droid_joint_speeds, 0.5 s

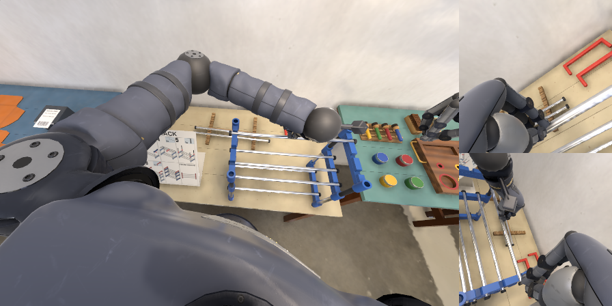R joints 68 71 -48 109 107 -79 -27, 463 -280 524, 1 0 -100, 43 90 1, 0, tips 13 41 124, 24 47 125, 6 51 124, -10 41 61, -21 40 55. L joints 76 8 -93 103 42 -104 114, 479 -36 344, 1 -1 -100, -93 -37 0, 0, tips 16 -44 124, 24 -52 126, 5 -44 122, -10 -41 60, -21 -40 55. Torso joints 830. Base. Head 25 63. Camera 102 27 822, 41 19 -89, 42 -91 0

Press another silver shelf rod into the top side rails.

[-0.01, 0.03, 0.01, 0.04, 0.01, 0.01, 0.01, 1.00, 0.000, 0.000, 0.000, 0.000, 0.000, 0.000, 0.000, 0.000, 0.000, 0.000, 0.000, 0.000, 0.000, 0.000, 0.000, 0.19, 0.02, 0.06, 0.12, 0.17, -0.09, 0.03, 0.75, -0.003, 0.052, 0.008, 0.005, -0.040, 0.003, 0.002, -0.038, 0.004, 0.000, 0.003, 0.008, -0.001, 0.002, 0.011, 0.002, 0.000, 0.000, 0.000, 0.00, 0.00]
